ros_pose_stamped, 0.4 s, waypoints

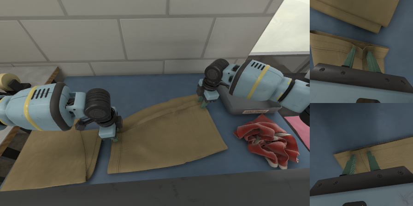R 560 -273 820, 0 0 -100, -100 -7 0, 34. L 411 144 833, 0 0 -100, 100 8 0, 34. Base. Head -4 52. Camera 177 -5 1331, 62 -4 -79, -7 -100 0
right_pose: {position: {x: 0.5603, y: -0.2727, z: 0.8200}, orientation: {x: 0.733, y: -0.680, z: 0.002, w: 0.001}}
right_gripper: {position: 0.0337}
left_pose: {position: {x: 0.4111, y: 0.1443, z: 0.8333}, orientation: {x: 0.680, y: 0.733, z: -0.003, w: 0.000}}
left_gripper: {position: 0.0338}
base: {forward: 0.0000, left: 0.0000, turn_left: 0.000}
head: {pan: -0.067, tilt: 0.905}

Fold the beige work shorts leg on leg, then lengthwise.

right_pose: {position: {x: 0.5602, y: -0.2727, z: 0.8166}, orientation: {x: 0.733, y: -0.680, z: 0.002, w: 0.001}}
right_gripper: {position: 0.0237}
left_pose: {position: {x: 0.4111, y: 0.1444, z: 0.8334}, orientation: {x: 0.680, y: 0.734, z: -0.003, w: 0.000}}
head: {pan: -0.069, tilt: 0.902}
